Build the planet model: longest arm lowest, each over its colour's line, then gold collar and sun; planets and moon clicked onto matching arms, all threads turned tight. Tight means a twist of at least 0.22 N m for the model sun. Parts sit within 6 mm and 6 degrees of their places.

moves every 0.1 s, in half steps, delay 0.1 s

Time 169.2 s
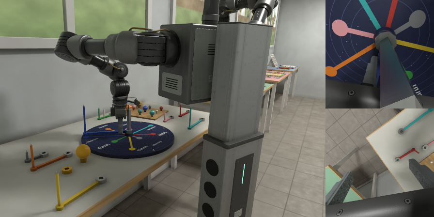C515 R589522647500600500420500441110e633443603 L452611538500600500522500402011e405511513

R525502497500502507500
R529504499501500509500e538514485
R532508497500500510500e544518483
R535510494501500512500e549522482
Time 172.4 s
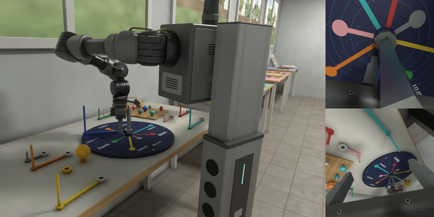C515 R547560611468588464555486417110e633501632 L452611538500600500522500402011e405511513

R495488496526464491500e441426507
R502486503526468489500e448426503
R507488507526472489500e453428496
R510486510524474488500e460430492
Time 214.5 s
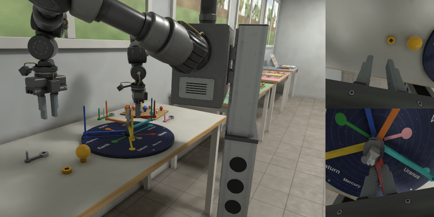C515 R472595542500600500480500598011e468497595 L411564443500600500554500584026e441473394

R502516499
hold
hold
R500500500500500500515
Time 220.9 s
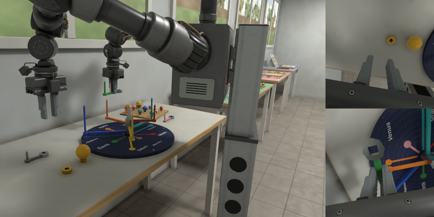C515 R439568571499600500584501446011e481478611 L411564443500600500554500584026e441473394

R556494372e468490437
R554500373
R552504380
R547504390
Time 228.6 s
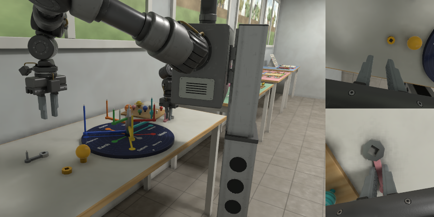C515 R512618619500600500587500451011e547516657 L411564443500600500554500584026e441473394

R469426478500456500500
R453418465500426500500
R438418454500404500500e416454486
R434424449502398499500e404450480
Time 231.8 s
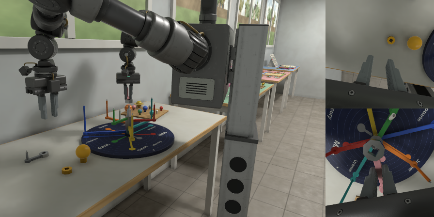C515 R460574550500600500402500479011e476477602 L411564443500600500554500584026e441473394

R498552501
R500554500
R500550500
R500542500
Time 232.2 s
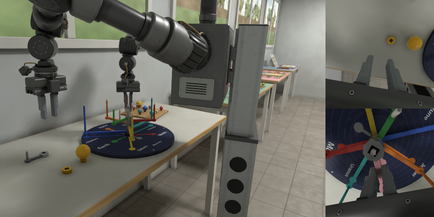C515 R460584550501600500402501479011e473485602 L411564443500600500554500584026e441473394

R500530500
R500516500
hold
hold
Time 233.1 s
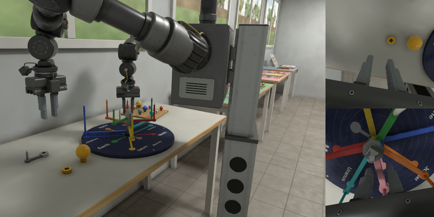C515 R459590550500600500402500478026e472491602 L411564443500600500554500584026e441473394

R501476502e507474503 L486514512500518500500
R502450506 L474532526500536500500
R502420523 L455554544500562500500e457540553
R506404547 L441572559500582500500e448554569
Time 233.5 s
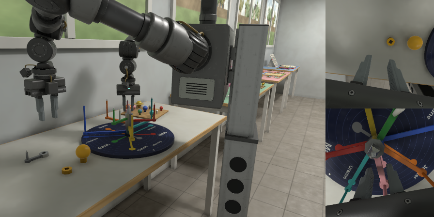C515 R460583551500600500402500478026e475483603 L408568446500600500567500574032e436476400

R509416582 L431584569500594500500e444568584
R513448611 L429586573501598502500e451572589
R517472630 L428586575501600502500e458570596
R519482637 L427588574501602502500e465572603
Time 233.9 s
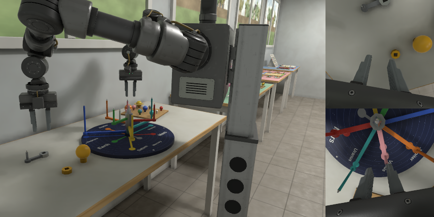C515 R461570565500600500402500478026e485475615 L396582457501600500596499528032e428486413

R519488637500502500500 L429586570501598502500e474572612
R517490635 L433582565501592502500e483568610
R516488633 L448562552501572502500
R517488635 L464542536501550502500
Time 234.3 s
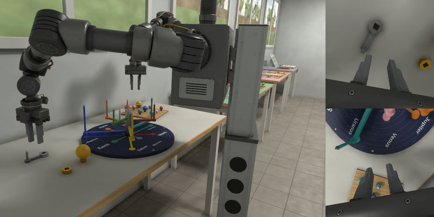C515 R465567592500600499402500479026e504475634 L382599471501600500593499462032e422501435

R518488632 L480522517501526502500
R517490620e567506536 L492508506
R514490596
R508492566
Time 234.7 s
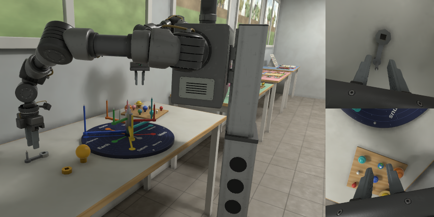C515 R468565618500600499402500479026e520477644 L377605476501600500581499442032e422506444

R503496535
hold
hold
hold
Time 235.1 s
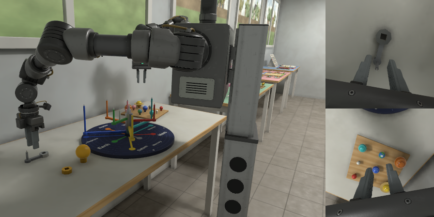C515 R469564627500600500402500479026e524478646 L377605476500600500582500442032e422506444

hold
hold
L501516502
L501536502
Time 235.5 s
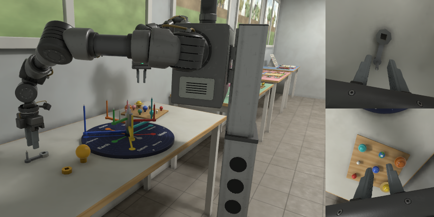C515 R469564627500600500402500479026e524478646 L377605476500600500582500442032e422506444

L501552502
L500556500
L501546502
L501532502
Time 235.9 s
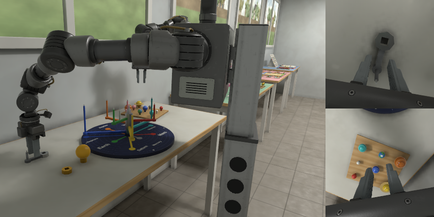C515 R469564627500600500402500479026e524478646 L377615476501600500582500442032e422512446

L500514500
hold
hold
L500500500500500500468
hold
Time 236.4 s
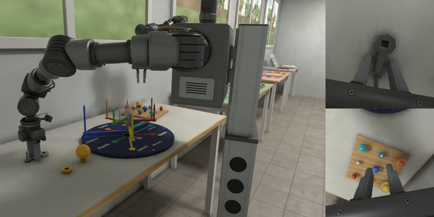C515 R469564627500600500402500479026e524478646 L377618477500600500582500442032e423516448

hold
hold
hold
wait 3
L504478502500498500500
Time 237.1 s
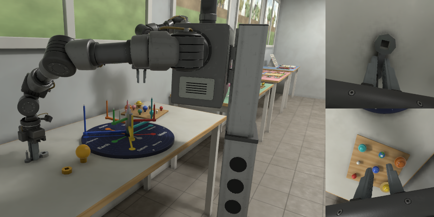C515 R469564627500600500402500479026e524478646 L377618477500600500582500442011e423516448

L513456508500494500500
L538432522500482500500
L567426538500468500500
L587426553500458500500
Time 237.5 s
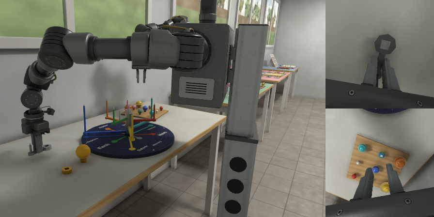C515 R469564627500600500402500479026e524478646 L382609479500600500586500449011e422509445

L597432561500452500500
L598436562499450498500
L601436563499450498500
L598438562500450497500
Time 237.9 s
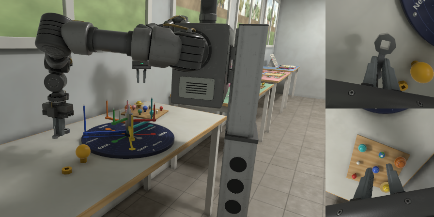C515 R469564627500600500402500479026e524478646 L400596491499600500598501479011e422500440

L600438561502450499500e508460531
L600436561500450500500e511448543
L601438563500450500500e517438554
L600438564500450497500e521438561
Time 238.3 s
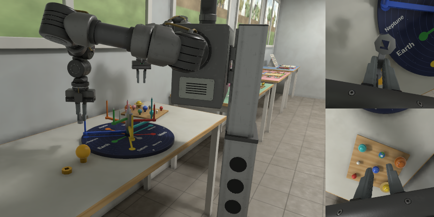C515 R469564627500600500402500479026e524478646 L422582505499600500599501517011e425489449

L601440563500450497500e524448564
L600442561499450498500e529442565
L603448562500448500500e535448573
L606462567500446500500e535464581
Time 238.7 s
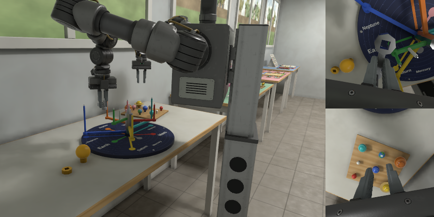C515 R469564627500600500402500479026e524478646 L440572516500600500589500545011e428481458

L606478567502446499500e535486583
L597492561500450497500e532500580
L587498553502456499500
L569508542500464500500
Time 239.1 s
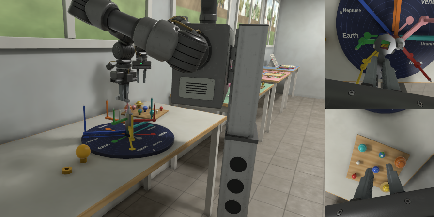C515 R469564627500600500402500479026e524478646 L460568529500600500568500573011e435476475

L552516532500474500500
L534520520500482500500
L518518512502490499500
L505510504
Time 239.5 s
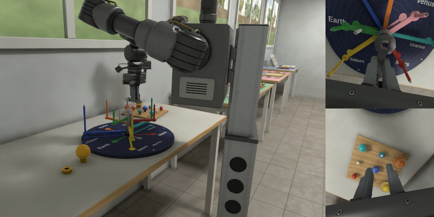C515 R469564627500600500402500479026e524478646 L469571534500600500555500584011e440479485

hold
hold
hold
hold
L500520500
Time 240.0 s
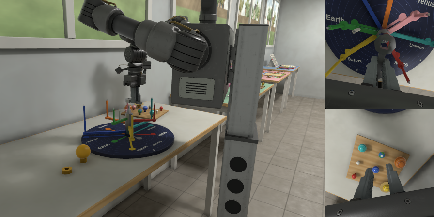C515 R469564627500600500402500479026e524478646 L470572535500600500554500584011e440481486

L500540500
L502556499
L500556500
L500548500
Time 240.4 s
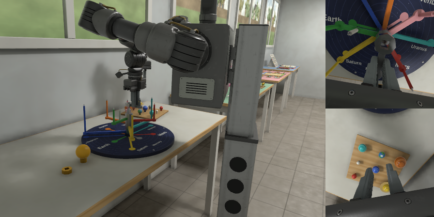C515 R469564627500600500402500479026e524478646 L470578535500600500554500584011e439486487

L500536500
L502520499
hold
hold
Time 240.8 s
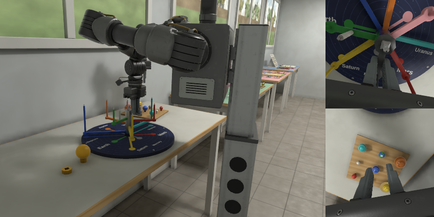C515 R469564627500600500402500479026e524478646 L470586535500600500554500584011e438492489

hold
L500500500500500500515
hold
hold
hold
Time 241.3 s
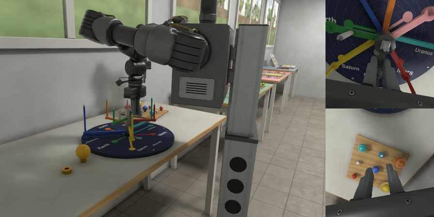C515 R469564627500600500402500479026e524478646 L470586535500600500554500584018e439492489

hold
hold
L500488497
L499466496
L488444484
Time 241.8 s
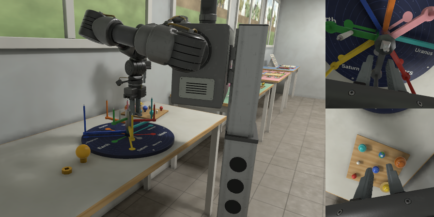C515 R469564627500600500402500479026e524478646 L470586535500600500554500584026e438491489

L477432465
L460448437500498500522
L443482413e461480407
L433516398499496498500e456504396
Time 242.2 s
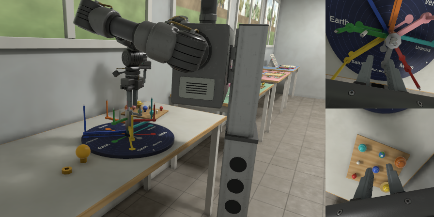C515 R469564627500600500402500479026e524478646 L466574528500600501554500584026e436483480

R499500498 L429534393
L432540394
L432540394498498501500
L431540392498496501500
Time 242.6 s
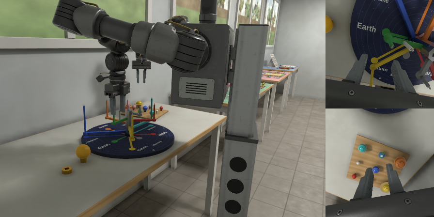C515 R469564627500600500402500479026e524478646 L452579508501600501552499585048e427486458

L432540394
L431540392500496500500e493526377
L432540394e503524383
L431540392500496500500e510526387
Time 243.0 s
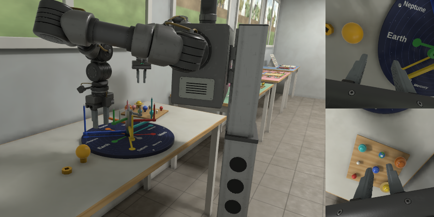C515 R469564627500600500402500479026e524478646 L439587487500600500550500586048e424492434

L433540395
L433544398500496503500
L438554406
L449556421
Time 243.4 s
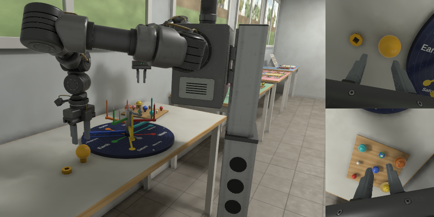C515 R469564627500600500402500479026e524478646 L425596466500600500548500588048e426498412

L465550447500498500500
L480532472
L494514487
L499502498
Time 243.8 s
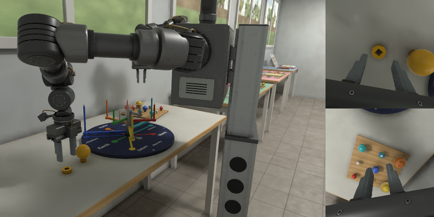C515 R469564627500600500402500479026e524478646 L418605454501600500547499588048e429504403

hold
hold
hold
hold
L500516500500508500500
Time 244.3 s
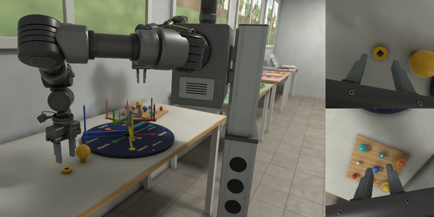C515 R469564627500600500402500479026e524478646 L417606454500600500547500588048e429505403

L501534502500514500500e494514516
L501550502500514500500e493526515
L498552501500510500500e496530512
L499544498
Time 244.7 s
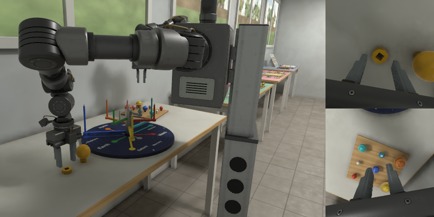C515 R469564627500600500402500479026e524478646 L417611454500600500553500585048e428507405

L500530500
hold
hold
L500500500
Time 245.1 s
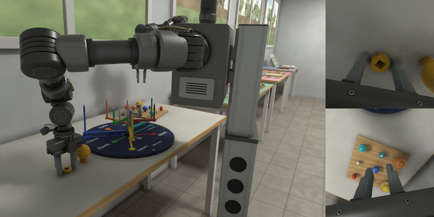C515 R469564627500600500402500479026e524478646 L417618454500600500555500584048e428512406

L500500500500500500472
hold
L500500500
hold
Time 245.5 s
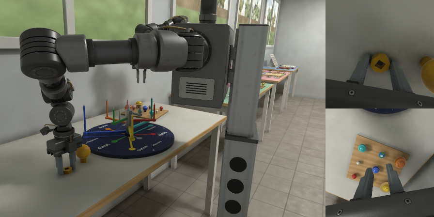C515 R469564627500600500402500479026e524478646 L417618454500600500555500584033e428512406

hold
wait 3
L502476503
L506450508500498500500
L512418524500496500500
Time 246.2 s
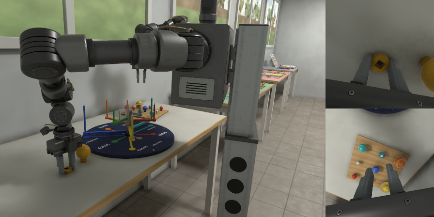C515 R469564627500600500402500479026e524478646 L417617454500600500555500584032e428511406

L523402543500494500500
L534402569500492500500e489434547
L545414588500488500500
L552428601499488498500
